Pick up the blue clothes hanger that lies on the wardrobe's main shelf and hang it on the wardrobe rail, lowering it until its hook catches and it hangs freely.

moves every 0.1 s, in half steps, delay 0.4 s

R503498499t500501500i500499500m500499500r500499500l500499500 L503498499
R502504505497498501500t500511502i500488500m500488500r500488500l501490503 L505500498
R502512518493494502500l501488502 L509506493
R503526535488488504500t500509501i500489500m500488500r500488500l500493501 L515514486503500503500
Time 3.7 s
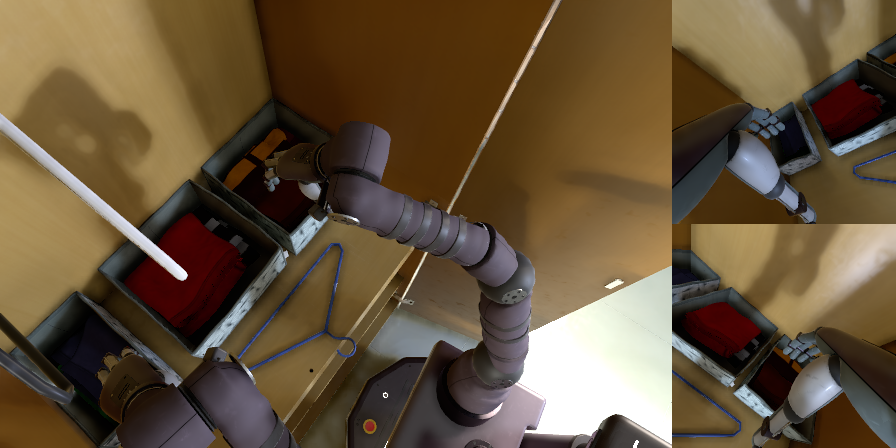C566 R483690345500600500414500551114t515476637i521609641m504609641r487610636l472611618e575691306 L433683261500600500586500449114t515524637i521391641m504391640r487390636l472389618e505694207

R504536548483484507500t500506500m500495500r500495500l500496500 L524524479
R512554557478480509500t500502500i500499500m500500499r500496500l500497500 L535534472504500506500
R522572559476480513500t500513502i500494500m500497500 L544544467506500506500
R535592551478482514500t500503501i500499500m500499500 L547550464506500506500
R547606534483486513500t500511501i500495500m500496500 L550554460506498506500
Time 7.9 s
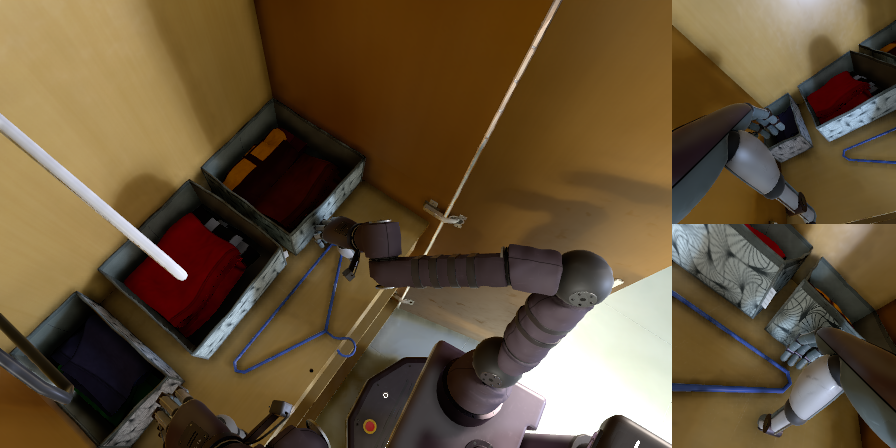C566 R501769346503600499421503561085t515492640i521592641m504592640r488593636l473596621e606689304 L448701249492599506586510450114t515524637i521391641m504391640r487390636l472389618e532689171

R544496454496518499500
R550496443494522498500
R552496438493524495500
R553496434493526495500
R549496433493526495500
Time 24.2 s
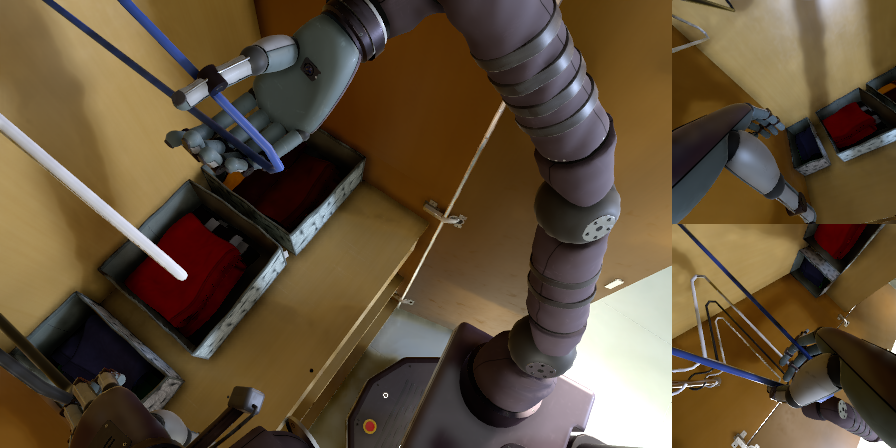C566 R472571303439461431456589489022t521534641i521581640m503561640r488565636l473572620e578631311 L448640249492599507586510450114t515524637i521391641m504391640r487390636l472389618e532628170

R503500497t501517495i500492500m500501500l500501500
Rt499500500i500499500m500501500l500500501
Rt500498500i500502500m500502500r500502500l500502500
Rt500497500i500504500m500504500r500505500l500504500
Rt499486499i500510501m500510500r500510500l500507500
Rt496465497i500522500m500518500r500518500l500517500
R508500496t495460497i500524500m501521501r500525500l500528500
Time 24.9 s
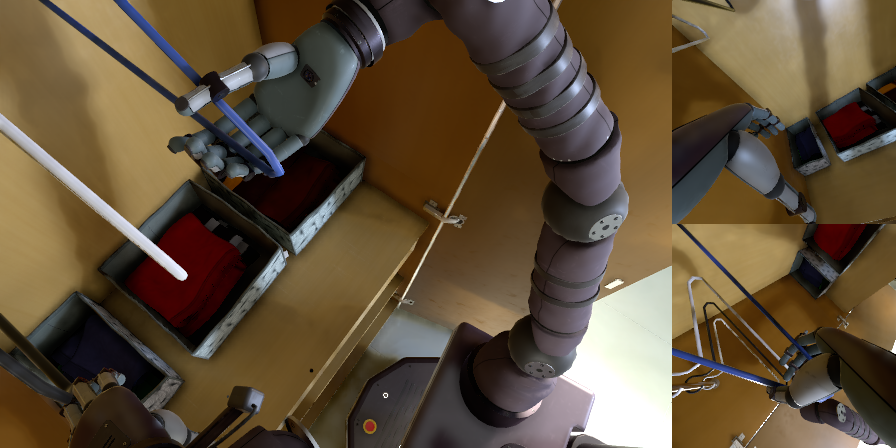C566 R471573303439461431456589489025t521531642i521582640m503562640r488565636l473573621e580631311 L448640249492599506586510450114t515524637i521391641m504391640r487390636l472389618e532628171

R512500491t496475498i500515500m501521500r500517500l500519500
R521502484t498492499i500504500r500509499l499505499
R527504478t499500500i500496500l500496500
R539506469t499501500i500493500
R549510462i500492500
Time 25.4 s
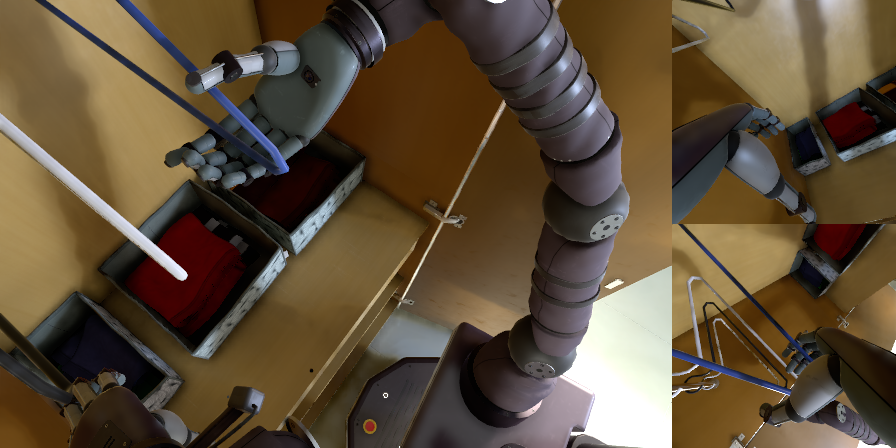C566 R471573303439461431456589489081t518497640i521606640m503581641r487586637l473594622e580631311 L448640249492599506586510450114t515524637i521391641m504391640r487390636l472389618e532628171

R565516453i500491500
R575520450i500491500
R584526449
R587528452
R589532457
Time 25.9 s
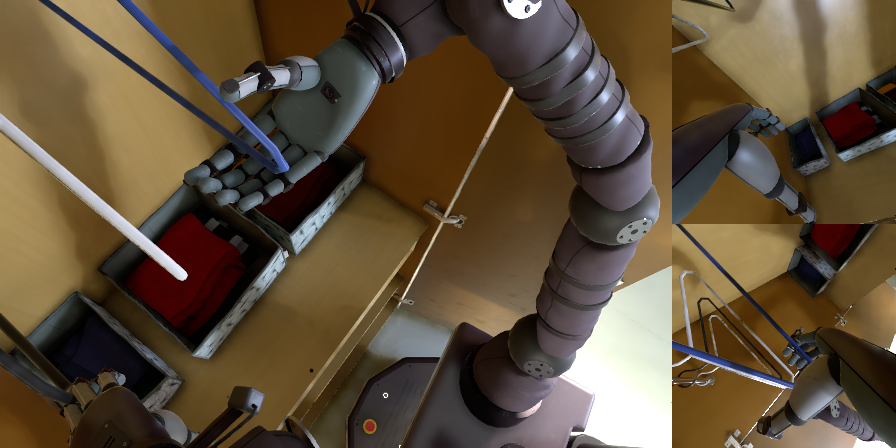C566 R477574298439461431456589489094t515489639i521603640m504594641r487595636l473598621e590629309 L448640249492599506586510450114t515524637i521391641m504391640r487390636l472389618e532628171

R589532466
R580530473
R567526479
R543516486
hold
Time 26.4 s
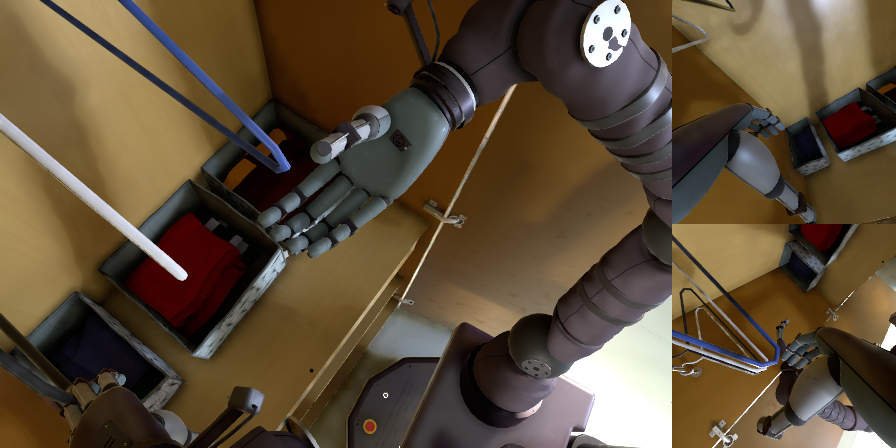C566 R493580289439461431455589489090t515489639i521594640m504594641r487595636l473598621e611627299 L448640249492599506586510450114t515524637i521391641m504391640r487390636l472389618e532628171

R508502496
hold
hold
hold
hold
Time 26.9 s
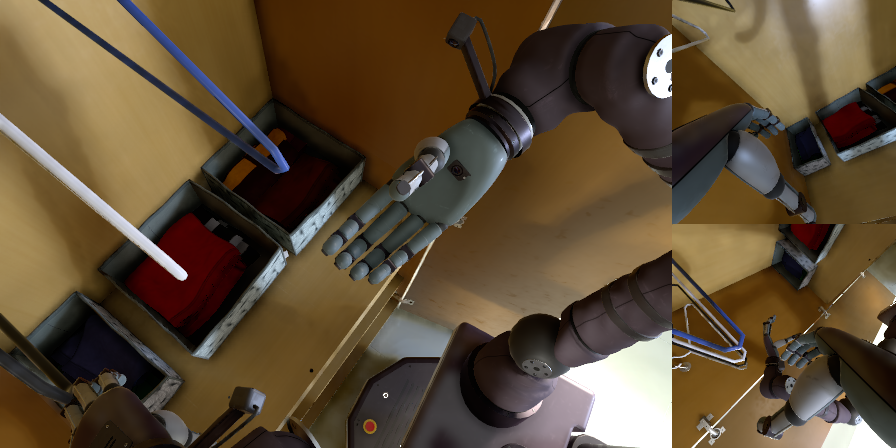C566 R506584285439461431455589489090t515489639i521594640m504594641r487595636l473598621e623629292 L448639249492599507586510450114t515524637i521391641m504391640r487390636l472389618e532628171

hold
hold
hold
hold
hold
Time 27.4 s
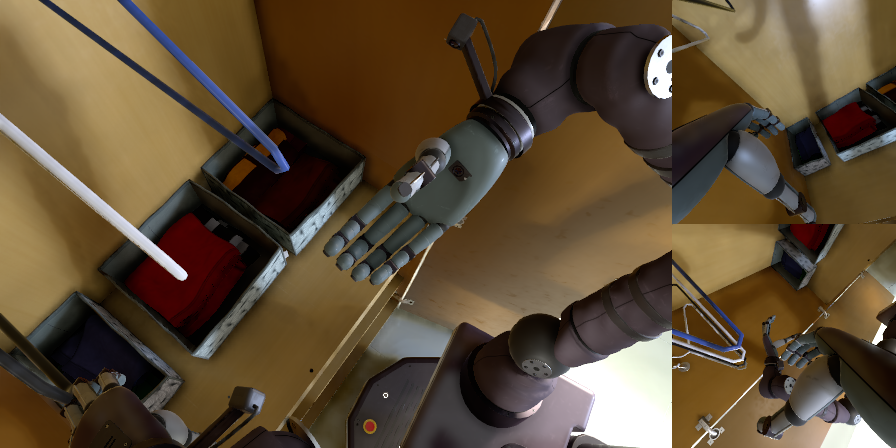C566 R506585284439461431456589489090t515489639i521594640m504594641r487595636l473598621e623629291 L448640249492599507586510450114t515524637i521391641m504391640r487390636l472389618e532628171

hold
hold
hold
hold
hold
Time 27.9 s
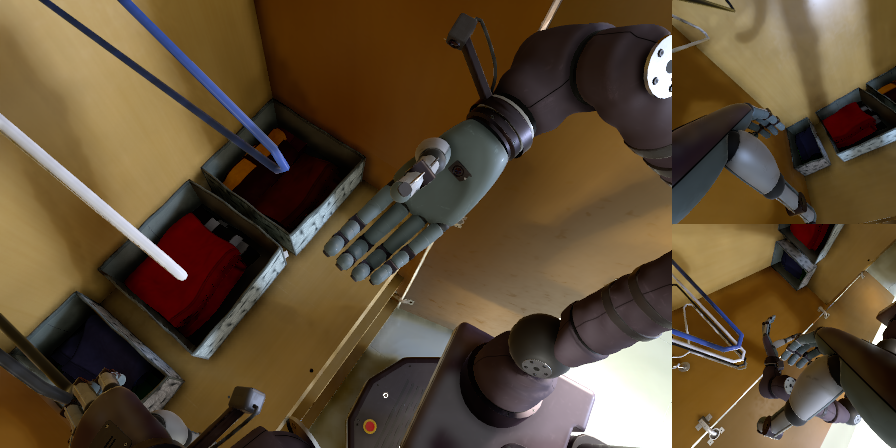C566 R506585284439461431456589489090t515489639i521594640m504594641r487595636l473598621e623629291 L448640249492599507586510450114t515524637i521391641m504391640r487390636l472389618e532628171

done
